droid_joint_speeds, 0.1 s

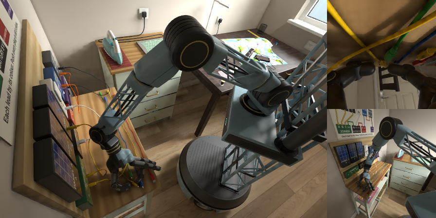R joints -38 58 -1 89 -135 -66 -49, 469 522 751, -64 30 -71, -54 -83 13, 22, tips 0 -23 158, 30 125 156, 0 21 160, -30 125 157. Torso joints 447. Base. Camera 335 702 1519, 18 -64 -75, -92 -37 10

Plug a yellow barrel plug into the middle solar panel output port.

[0.00, 0.02, 0.00, -0.03, 0.00, -0.01, 0.00, 0.86, 0.000, 0.000, 0.000, 0.000, 0.000, 0.000, 0.000, 0.000, 0.000, 0.000, 0.000, 0.000, -0.001, 0.000, 0.000, 0.00]
